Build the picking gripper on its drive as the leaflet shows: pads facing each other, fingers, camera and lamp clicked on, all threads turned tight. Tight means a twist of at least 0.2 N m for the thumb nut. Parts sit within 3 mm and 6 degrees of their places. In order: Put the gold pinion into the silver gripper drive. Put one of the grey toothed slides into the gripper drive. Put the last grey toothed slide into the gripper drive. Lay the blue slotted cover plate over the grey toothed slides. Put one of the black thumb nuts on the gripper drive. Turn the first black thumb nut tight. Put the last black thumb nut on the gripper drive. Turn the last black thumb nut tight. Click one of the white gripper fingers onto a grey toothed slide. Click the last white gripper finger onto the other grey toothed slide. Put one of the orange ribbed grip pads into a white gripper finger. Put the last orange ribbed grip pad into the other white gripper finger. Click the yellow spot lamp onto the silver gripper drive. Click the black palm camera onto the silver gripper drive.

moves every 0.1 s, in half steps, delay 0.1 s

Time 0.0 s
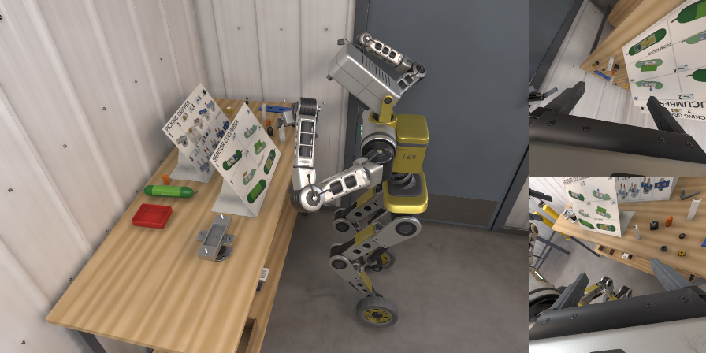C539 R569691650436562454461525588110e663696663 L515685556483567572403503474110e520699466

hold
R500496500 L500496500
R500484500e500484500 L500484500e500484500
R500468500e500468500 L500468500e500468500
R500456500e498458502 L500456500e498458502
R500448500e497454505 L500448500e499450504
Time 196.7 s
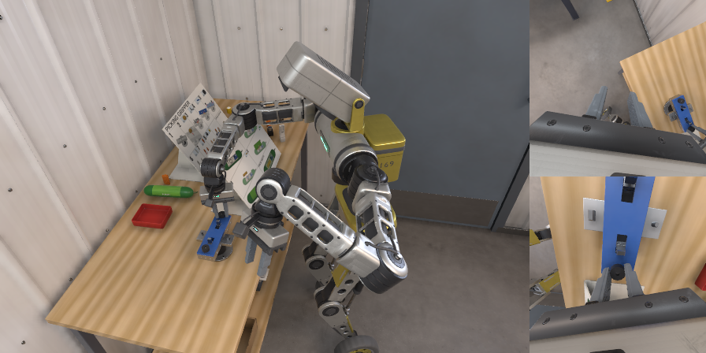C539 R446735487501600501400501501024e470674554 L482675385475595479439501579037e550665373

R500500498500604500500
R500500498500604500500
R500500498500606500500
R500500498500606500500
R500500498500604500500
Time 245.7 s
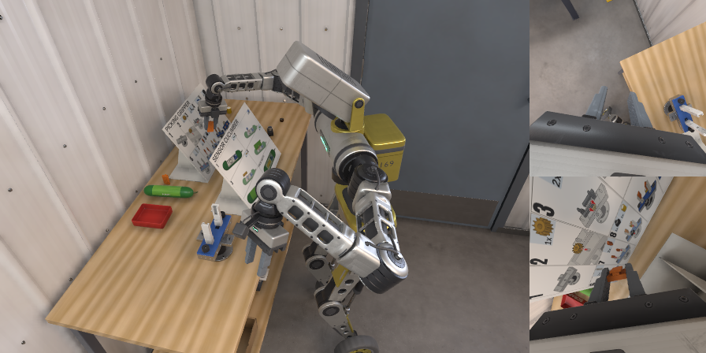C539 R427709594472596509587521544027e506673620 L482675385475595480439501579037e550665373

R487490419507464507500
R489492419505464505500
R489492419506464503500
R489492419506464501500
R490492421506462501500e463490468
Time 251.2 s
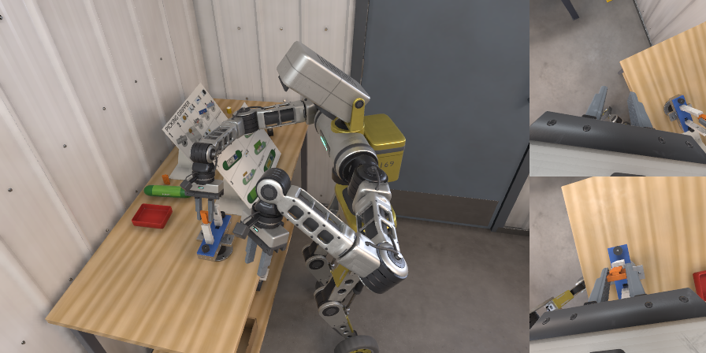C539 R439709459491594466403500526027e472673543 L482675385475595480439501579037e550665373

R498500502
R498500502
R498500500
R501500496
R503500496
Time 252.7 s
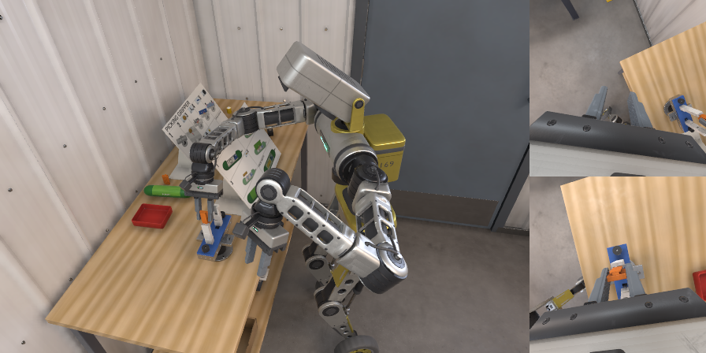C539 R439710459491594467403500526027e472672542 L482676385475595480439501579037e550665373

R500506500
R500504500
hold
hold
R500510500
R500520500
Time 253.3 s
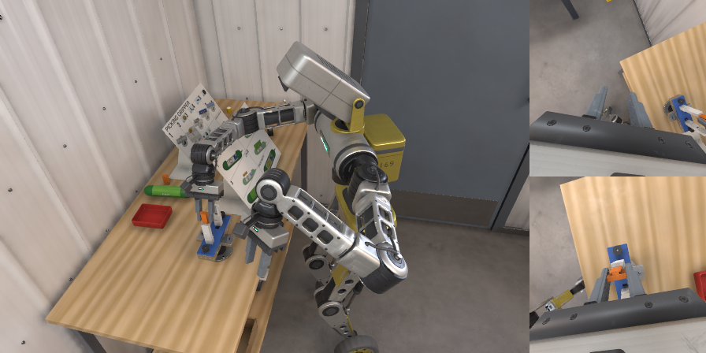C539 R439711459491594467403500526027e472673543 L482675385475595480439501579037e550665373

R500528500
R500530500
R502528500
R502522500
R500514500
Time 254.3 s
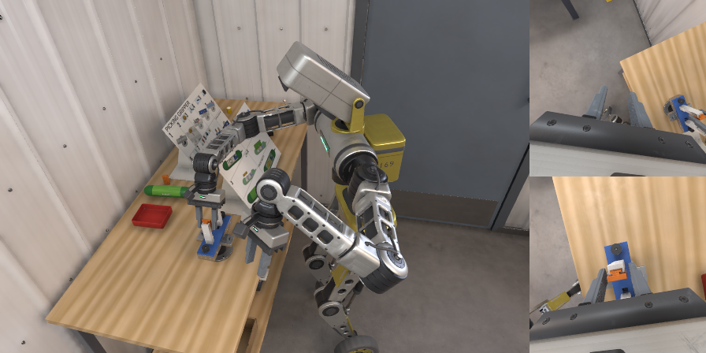C539 R439719459491594467403500526040e472677543 L482676385475595480439501579037e550665373

hold
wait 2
R500486500 L500496500500500500510
R500470500 L500492500e502492500
R500454500 L500492500
R501442506
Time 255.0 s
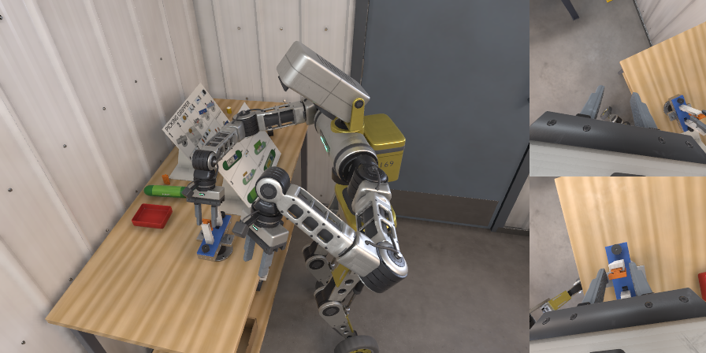C539 R439713459491594467403500526040e472674543 L482674385475595480439501579047e550664373

R507438532503500505500
R510440562509502509500
R513448581510504512500
R516456590512504514500
R517462594512502514500
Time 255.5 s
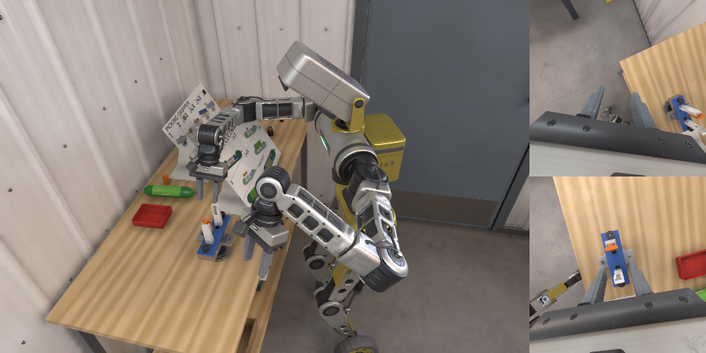C539 R441699474483595473404491527040e471667553 L482674385475595480439501579047e550664373

R517464596510502514500
R517466598511502510500
R519466598509502506500
R521468597510502504500
R521468597508502501500
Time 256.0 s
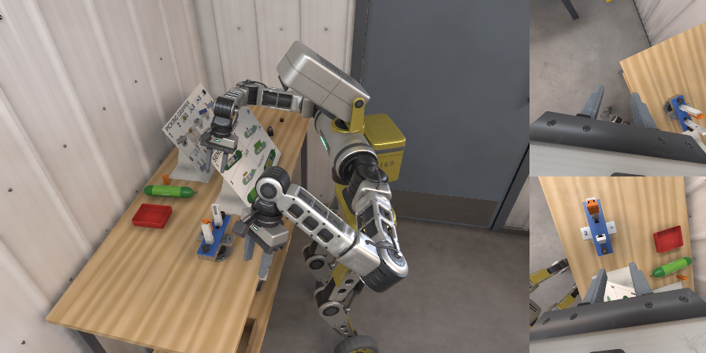C539 R447688503472595483407478528040e475661579 L482674385475595480439501579047e550664373

R521470597508500499500
R521470598510500500500e535482570
R521470598510502500500e543476572
R521472597510502500500e551470571
R520474592510502502500e554476567
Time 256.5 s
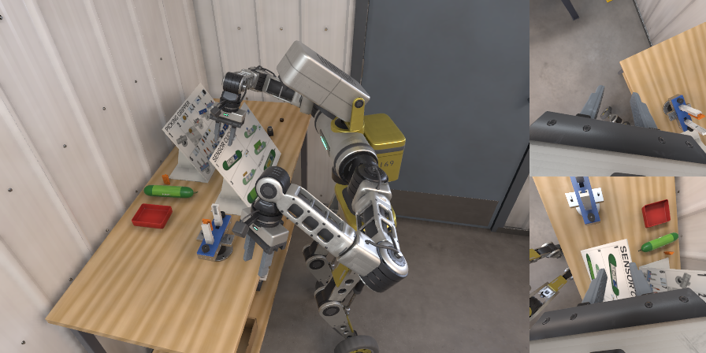C539 R453680530471595491407475527040e486655599 L482674385475595480439501579047e550664373

R519474584508502503500e549490559
R514482563506500503500
R506490537504500503500
R501494516
R501498504502500500500
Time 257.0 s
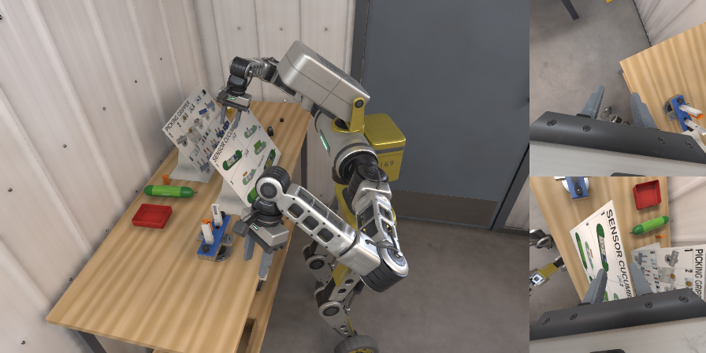C539 R456676544469595495408471526040e494654608 L482674385475595480439501579047e550664373

R500500500
hold
hold
B500500497
B500500492
B501500487
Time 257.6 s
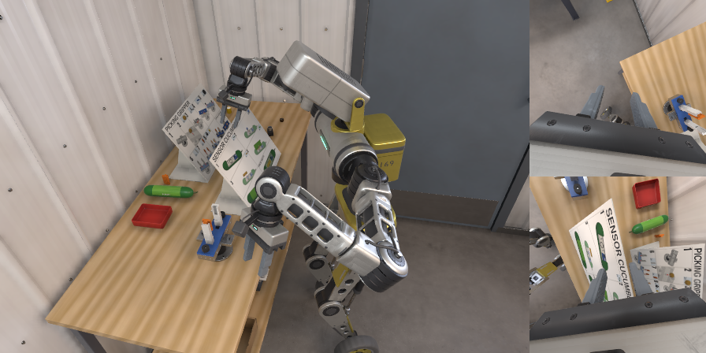C539 R456675545469595496408471526040e494654609 L482674385475595480439501580047e550664373

B501500481
B501500476
R502500502 L500500502 B501500471
B502500466
B502500460
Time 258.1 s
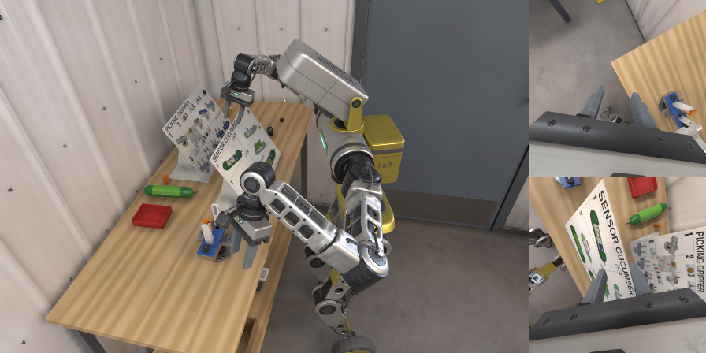C539 R460675555469595499411471535040e506654616 L471674393473595482447501585047e535664375

L498500500 B502500456
B502500452
B502500447
B502500442
L500500502 B503500439
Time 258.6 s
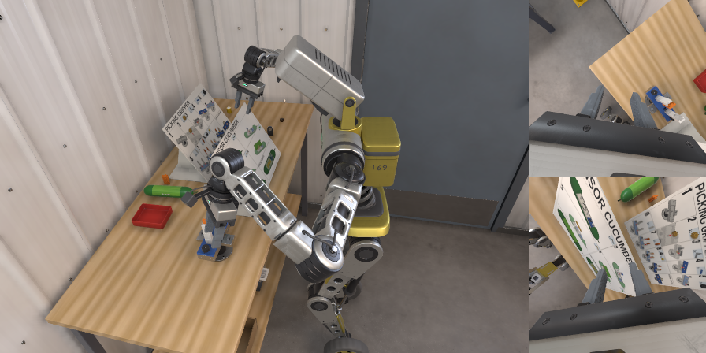C539 R470675573469595504419471551040e528654625 L451674413470595487464501593047e510664383

R500500502500502500500 B503500436
B503499432
B503499429
B504500426
L498500501 B504500424
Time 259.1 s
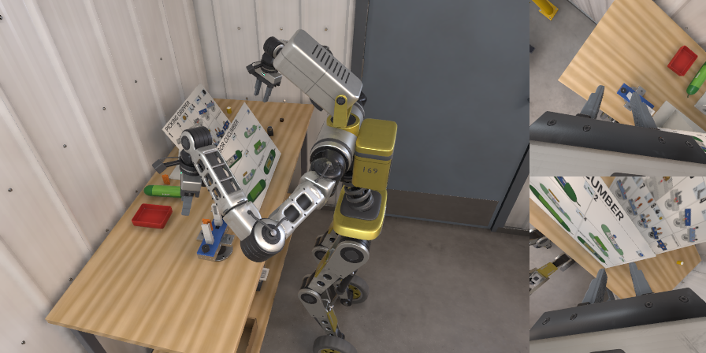C539 R490675596471595513435471571040e559654631 L430674446468595496489501599047e478664402

B503500422
B503500420
B504500418
B504500417
B504499416
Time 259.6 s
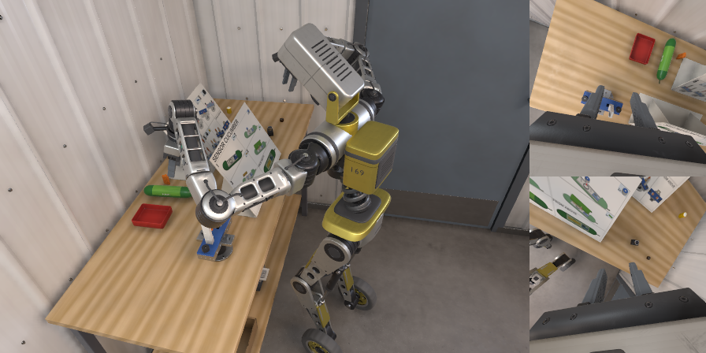C539 R520675614476595521460471587040e597654626 L416674490468595506520501598047e449664434

B504499416
B503500416
B503500417
B504500417
B504500418
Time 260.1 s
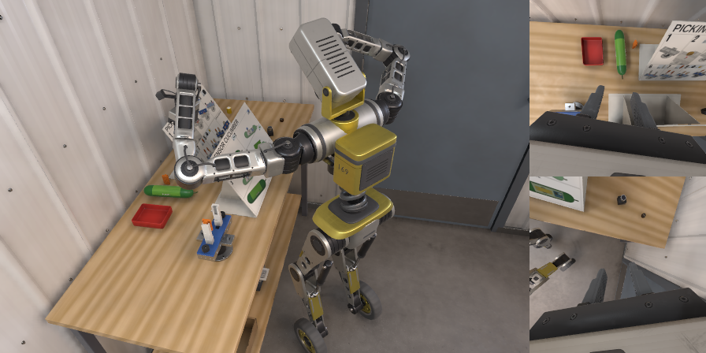C539 R552675622483595527487471595040e626654613 L417674533471595515548501588047e433664466

B504500419
B503499421
B503499424
B503500426
B504500428
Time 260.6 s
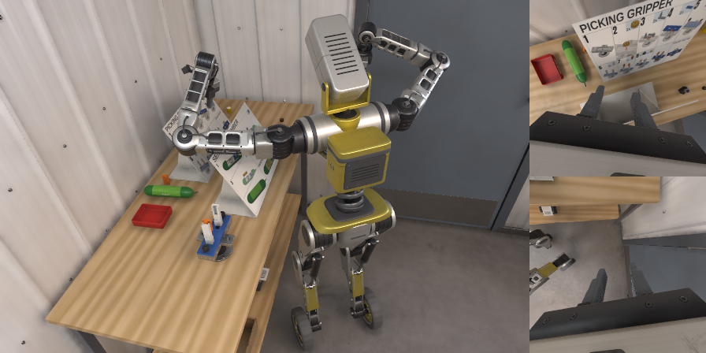C539 R590675620493595531519471594040e659654584 L433674581478595523574501567047e427664516

B503500431
B503500435
B503500439
B503500443
B502500447
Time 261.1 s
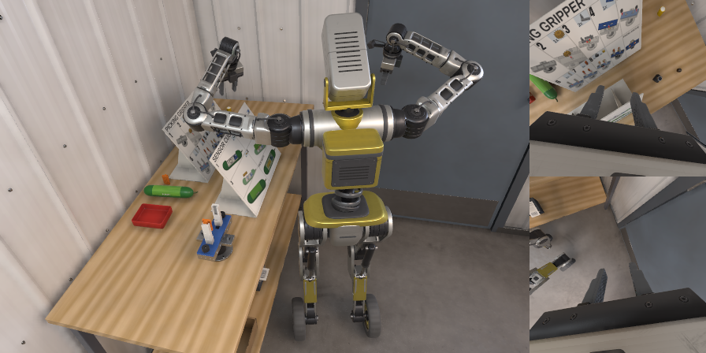C539 R617675609501595532542471586040e675654558 L456674612484595528589501546047e432664550

L500500498 B502500451
B502500455
R498500500 B502500460
B501500465
B501500470
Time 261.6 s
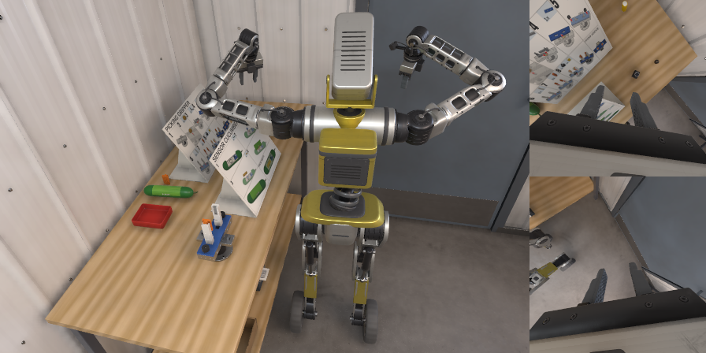C539 R633675599506595531556471578040e680654542 L474674628489595531595501531047e439664568

R500500500 L498500498 B501500475
B501500480
B501500486
R498500501 B501500491
L498500499 B499500497
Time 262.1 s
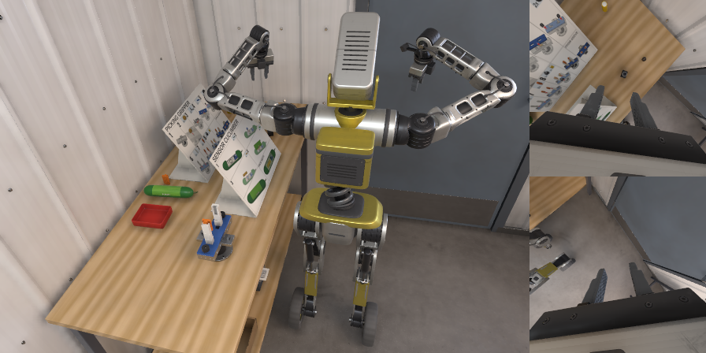C539 R641675593509595530563471572040e683654531 L485674636492595532598501522047e445664579

R500500500500498500500 B492500500
L499498498 B480500501
R499498496500500500500 B465500500
B453500500
B445500500
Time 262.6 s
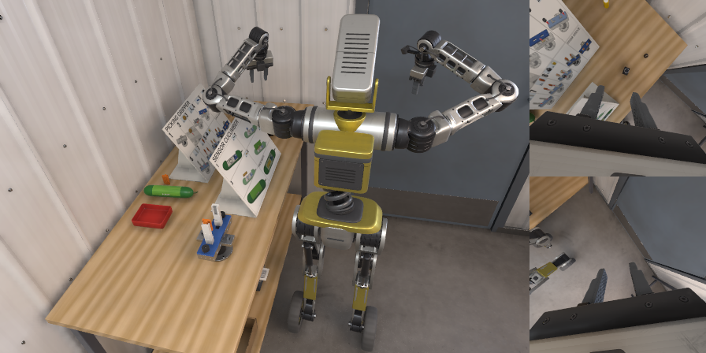C539 R638676585509595530562471573040e680654523 L482674628492595531598501522047e443664571

B442500501
B442500501
B446500500
B454500500
B466500500
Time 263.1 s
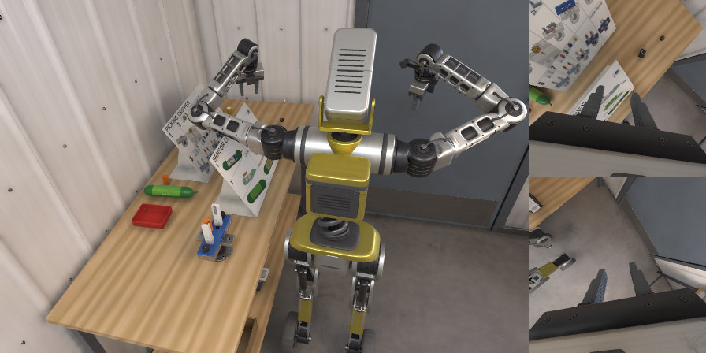C539 R628675552509595530562471573040e670654489 L472674595492594532598501522047e432664537

B479500500
hold
hold
hold
hold
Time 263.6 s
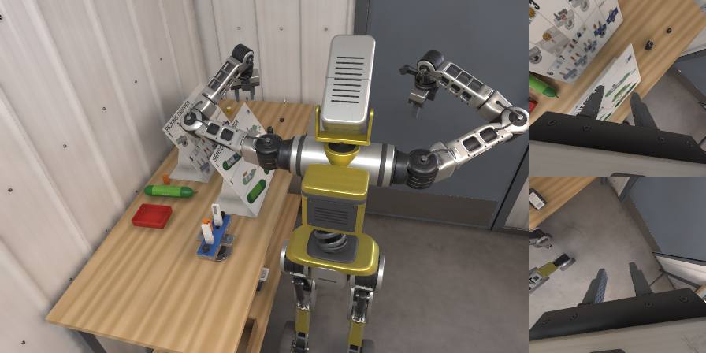C539 R626676546509595530562471573040e668654484 L470674588492595532598501522047e430664532

hold
hold
hold
L497492503499494498500
L491486507501488496500e499492498
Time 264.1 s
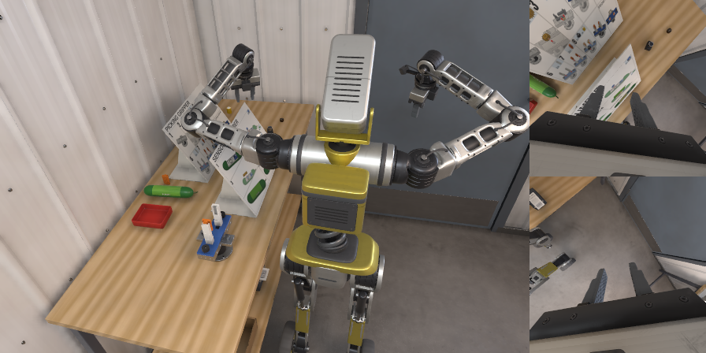C539 R626676546509595530562471573040e668654484 L470674588492595531597501523047e431664532

L478500519502480491500e495494491
L464518529503472489500
L457532531503468487500
L454540528503466487500
L450542520503464489500
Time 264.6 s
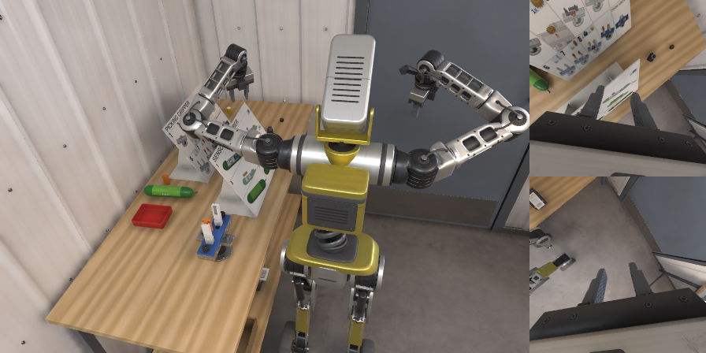C539 R626676545509595530562471573040e668654484 L463677594494595531590492542047e429664529

L446540513504464491500
L440534502504462491500
L437530491504462491500
L434522481503464495500
L434512473503464497500
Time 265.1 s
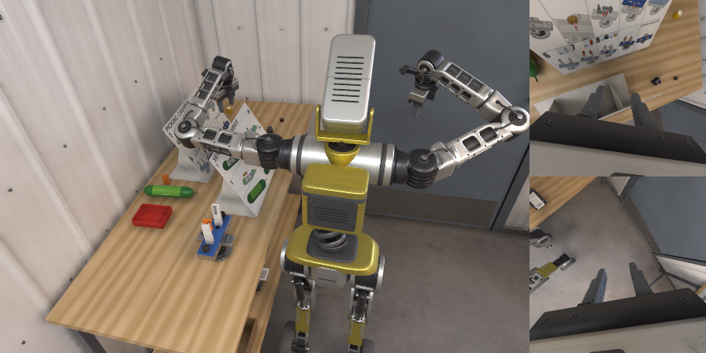C539 R626676545509595530562471573040e668654484 L445688595491595531566482573047e424669519

L436506464501462498500
L436504458501462498500
L438500455502462499500
L439498453502462499500
L438496451502462499500
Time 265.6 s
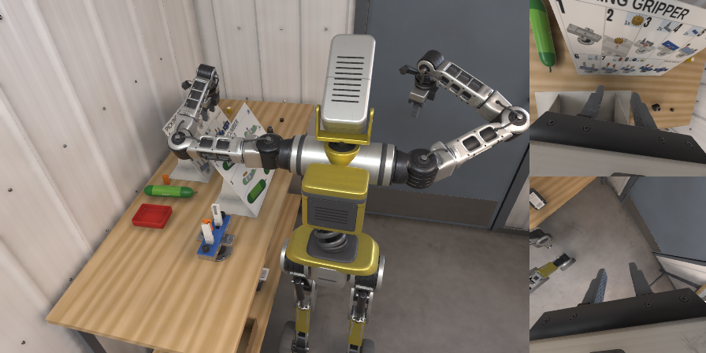C539 R626676545509595530562471573040e668654484 L427689585482594528535479591047e420671506

L438496451502464499500e496514462
L437496451503464497500
L435496452505462495500
L431492453505462495500e496490455
Re500498500 L429490455504464493500e498478457
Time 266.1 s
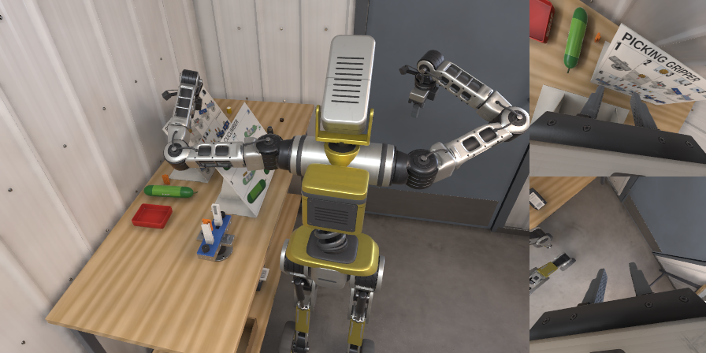C539 R626676545509595530562471573040e668654484 L411688572477594524503476597047e419673497

L428486464507466490500e501476466
Re501496496 L426482473509466487500e500474479
L425480484508468485500e502470493
L426484494510470483500e501472512
L431504505509470481500e502480520
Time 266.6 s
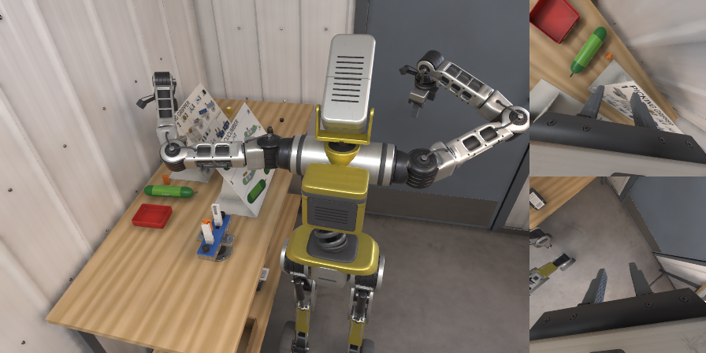C539 R626676545509595530562471573040e668654484 L389683563481595523466471589047e419665491

L439530511509470479500
L455554510511470478500
L472572510508472477500
L482578509508472477500
L488582508506472478500
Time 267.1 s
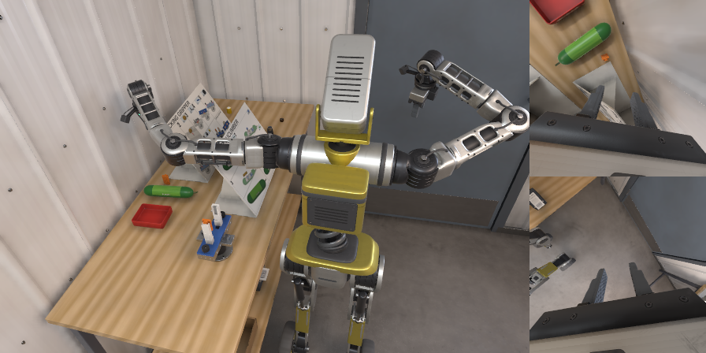C539 R626675545509595530562471573040e668654484 L376693565493596527439475575047e419665495

L493586504506472476500
L497588505504472476500
L497592505502470477500
Re500500500 L499594502500470479500e500524515
L500594500499470482500
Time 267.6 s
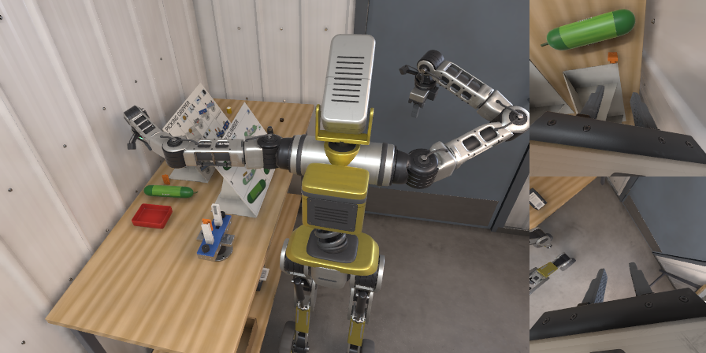C539 R626676545509595530562471573040e668654484 L374721567508595531414491551047e419671498

L500590500500472484500
L500566500499482490500
L500540500
L500520500500498500500
L499508498
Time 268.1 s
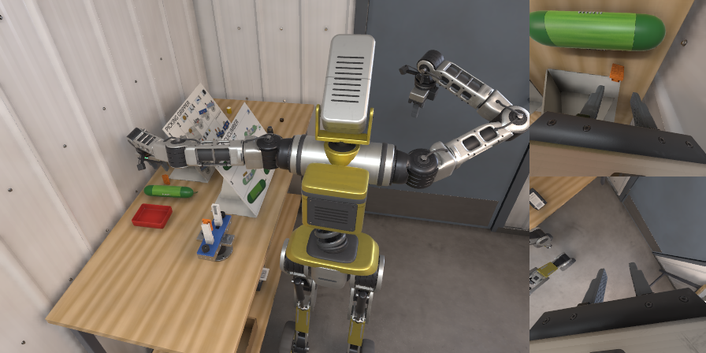C539 R626676545509595530562471573040e668654484 L374738567513594532407500536047e419673501

hold
hold
L500500500
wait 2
L504510499498504501500
L508520500498506501500
